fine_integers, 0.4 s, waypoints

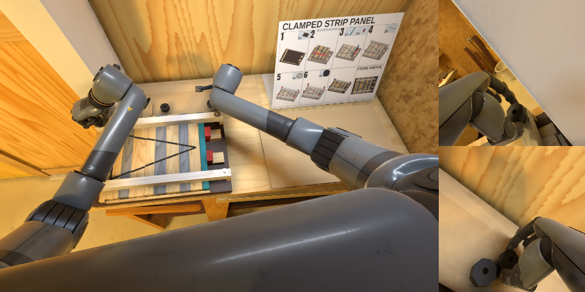R 656 -127 31, 1 1 -100, 99 -13 1, 16, tips 16 23 123, 25 67 124, 6 43 72, -13 40 64. L 570 302 101, 5 13 -99, -1 -99 -13, 16, tips 17 -24 123, 25 -68 125, 6 -45 63, -14 -43 57. Base. Head -12 63. Camera 111 -13 679, 44 -9 -89, -21 -98 0
65571,-12670,3088,23571,20719,268,1553,1583,2318,12298,2535,6698,12424,560,4344,7185,-1317,4029,6381,56990,30167,10060,-30124,232,-752,1566,1687,-2436,12324,2545,-6826,12483,560,-4477,6308,-1357,-4309,5678,0,0,0,-2088,11024

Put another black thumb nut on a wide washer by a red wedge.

62808,-11922,7386,20759,23643,256,92,1844,3583,12111,2435,5505,12133,560,4351,6688,-1322,4033,5880,57049,30216,9977,-30116,241,-749,39,1946,-3741,12029,2448,-5555,12083,560,-4479,6298,-1349,-4318,5680,0,-2,0,-2111,10995
